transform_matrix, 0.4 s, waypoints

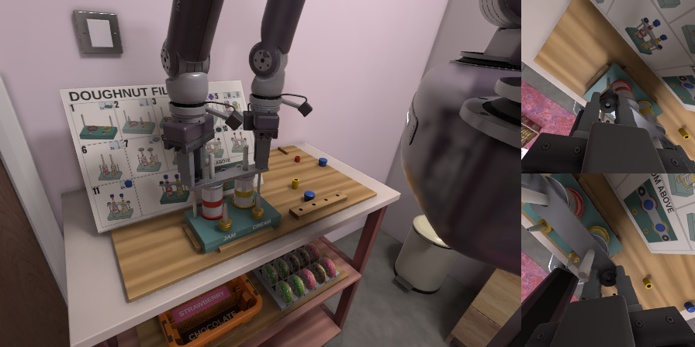R 428 -129 155, 0 0 -100, 62 -78 0, 26. L 499 23 155, 0 0 -100, 14 -99 0, 26. Base. Camera 148 371 438, 42 -76 -49, -85 -52 7
right matrix: 0.782 0.624 0.004 0.428 0.624 -0.782 -0.001 -0.129 0.002 0.004 -1.000 0.155; gripper: 0.026
left matrix: 0.989 0.145 0.001 0.499 0.145 -0.989 0.002 0.023 0.002 -0.002 -1.000 0.155; gripper: 0.026
base: 0.000 0.000 0.000

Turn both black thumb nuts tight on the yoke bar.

right matrix: 0.974 -0.228 0.001 0.428 -0.228 -0.974 0.008 -0.129 -0.001 -0.008 -1.000 0.156; gripper: 0.000
left matrix: 0.723 -0.691 0.001 0.500 -0.691 -0.723 0.001 0.023 0.000 -0.001 -1.000 0.155; gripper: 0.000
